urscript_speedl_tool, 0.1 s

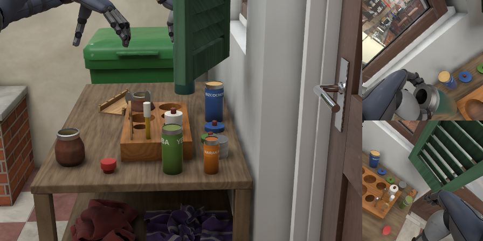R -195 239 1198, 0 100 0, 100 0 2, 96, tips 15 -12 123, 21 106 124, 4 106 125, -13 107 122, -28 104 102. L 3 323 1647, 0 100 0, -100 0 -2, 48, tips 15 -16 124, 24 -78 125, 7 -78 125, -10 -42 56, -22 -42 51. Base. Camera 1321, -1 35 94, 100 1 0

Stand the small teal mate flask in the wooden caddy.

speedl(in_tool([0.000, 0.000, 0.000, 0.00, 0.00, 0.00]), a=5) # right
rq_move(0) # right
set_thumb([0.000, 0.000, 0.000]) # right
set_index([0.000, 0.000, 0.000]) # right
set_middle([0.000, 0.000, 0.000]) # right
set_ring([0.000, 0.000, 0.000]) # right
set_little([0.000, 0.000, 0.000]) # right
speedl(in_tool([0.187, 0.109, -0.004, 0.00, 0.00, 0.00]), a=5) # left
rq_move(168) # left
set_thumb([0.000, 0.000, 0.000]) # left
set_index([0.000, 0.000, 0.000]) # left
set_middle([0.000, 0.000, 0.000]) # left
set_ring([0.000, 0.000, 0.000]) # left
set_little([0.000, 0.000, 0.000]) # left
set_base([0.000, 0.000, 0.00])
